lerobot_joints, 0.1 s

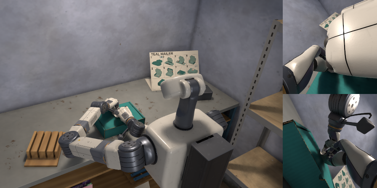R joints 29 13 -58 108 134 71 -143, 592 -22 943, 76 -34 -56, 65 37 67, 0, tips 15 43 124, 22 56 123, 5 50 125, -10 43 56, -22 41 51. L joints 67 27 -75 80 81 -28 -14, 661 -26 921, 24 -36 -90, -50 75 -43, 0, tips 15 -47 122, 24 -51 126, 5 -50 125, -10 -43 58, -22 -41 52. Torso joints 679. Base. Camera -527 625 1923, 69 -49 -54, -53 -84 8
{"right_j1.pos": 29.2, "right_j2.pos": 12.5, "right_j3.pos": -57.9, "right_j4.pos": 107.7, "right_j5.pos": 133.8, "right_j6.pos": 71.1, "right_j7.pos": -142.7, "right_grip.pos": 0, "right_thumb_x.pos": 14.8, "right_thumb_y.pos": 42.9, "right_thumb_z.pos": 123.6, "right_index_x.pos": 22.2, "right_index_y.pos": 55.6, "right_index_z.pos": 122.6, "right_middle_x.pos": 5.0, "right_middle_y.pos": 49.7, "right_middle_z.pos": 124.8, "right_ring_x.pos": -9.9, "right_ring_y.pos": 43.3, "right_ring_z.pos": 56.0, "right_little_x.pos": -21.8, "right_little_y.pos": 41.5, "right_little_z.pos": 50.7, "left_j1.pos": 66.6, "left_j2.pos": 27.4, "left_j3.pos": -75.5, "left_j4.pos": 80.3, "left_j5.pos": 81.1, "left_j6.pos": -27.6, "left_j7.pos": -13.5, "left_grip.pos": 0, "left_thumb_x.pos": 15.1, "left_thumb_y.pos": -47.3, "left_thumb_z.pos": 121.7, "left_index_x.pos": 24.4, "left_index_y.pos": -50.7, "left_index_z.pos": 125.5, "left_middle_x.pos": 4.8, "left_middle_y.pos": -50.2, "left_middle_z.pos": 124.5, "left_ring_x.pos": -9.8, "left_ring_y.pos": -42.5, "left_ring_z.pos": 57.6, "left_little_x.pos": -21.6, "left_little_y.pos": -41.2, "left_little_z.pos": 52.5, "t1.pos": 678.8, "forward.pos": 0.0, "left.pos": 0.0, "turn_left.pos": 0.0}

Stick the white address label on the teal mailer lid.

{"right_j1.pos": 29.3, "right_j2.pos": 12.4, "right_j3.pos": -57.9, "right_j4.pos": 107.7, "right_j5.pos": 134.0, "right_j6.pos": 71.2, "right_j7.pos": -142.8, "right_grip.pos": 0, "right_thumb_x.pos": 14.9, "right_thumb_y.pos": 63.3, "right_thumb_z.pos": 114.6, "right_index_x.pos": 20.6, "right_index_y.pos": 44.7, "right_index_z.pos": 117.9, "right_middle_x.pos": 4.9, "right_middle_y.pos": 40.8, "right_middle_z.pos": 120.0, "right_ring_x.pos": -10.1, "right_ring_y.pos": 42.8, "right_ring_z.pos": 55.6, "right_little_x.pos": -21.4, "right_little_y.pos": 41.5, "right_little_z.pos": 50.7, "left_j1.pos": 66.1, "left_j2.pos": 26.9, "left_j3.pos": -75.7, "left_j4.pos": 79.1, "left_j5.pos": 81.6, "left_j6.pos": -27.6, "left_j7.pos": -14.5, "left_grip.pos": 0, "left_thumb_x.pos": 17.9, "left_thumb_y.pos": -58.7, "left_thumb_z.pos": 115.4, "left_index_x.pos": 21.1, "left_index_y.pos": -40.8, "left_index_z.pos": 121.3, "left_middle_x.pos": 4.8, "left_middle_y.pos": -41.8, "left_middle_z.pos": 120.2, "left_ring_x.pos": -9.7, "left_ring_y.pos": -42.7, "left_ring_z.pos": 57.1, "left_little_x.pos": -21.5, "left_little_y.pos": -42.0, "left_little_z.pos": 51.0, "t1.pos": 678.3, "forward.pos": 0.1, "left.pos": 0.0, "turn_left.pos": 0.0}
